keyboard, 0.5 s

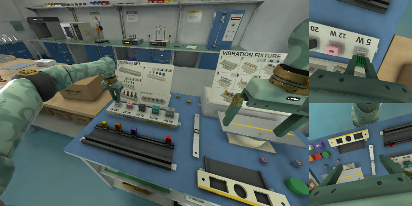R 257 218 172, 0 100 0, -96 0 28, 110. L -246 397 534, 0 100 0, -96 -1 27, 25. Base. Camera 456, 0 63 77, 100 0 0

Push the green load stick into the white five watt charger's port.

L> z20
